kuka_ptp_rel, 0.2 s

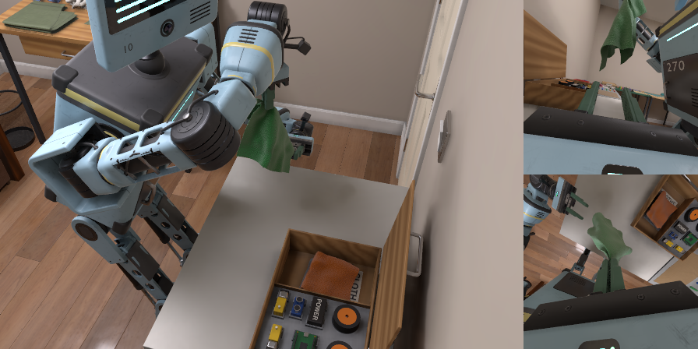R joints 141 7 -79 90 119 -103 45, 373 32 433, -1 1 -100, 70 -71 -1, 3. L joints 24 34 -13 96 144 -77 -96, 390 179 153, 0 -94 35, -100 0 0, 40. Torso joints 438. Base. Camera 642 -878 1096, -22 69 -69, 96 29 -2

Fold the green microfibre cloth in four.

R: PTP_REL {A1 1.29, A2 0.38, A3 -1.36, A4 0.21, A5 0.92, A6 1.11, A7 -5.90}
R: GRIP(0.0)
L: PTP_REL {A1 0.13, A2 -0.60, A3 -0.06, A4 -0.24, A5 0.30, A6 -0.24, A7 -0.39}
